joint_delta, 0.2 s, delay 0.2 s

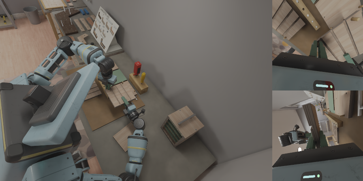R joints 90 34 -61 95 140 -39 18, 543 16 147, 1 100 1, -3 1 -100, 15. L joints 147 34 -97 103 111 -91 107, 488 136 171, -1 -1 -100, 62 -78 0, 6. Torso joints 297. Base. Camera 266 -427 944, 39 46 -79, 84 -53 11

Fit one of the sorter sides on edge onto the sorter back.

R502501498500498500502486 L501500501499501499500514
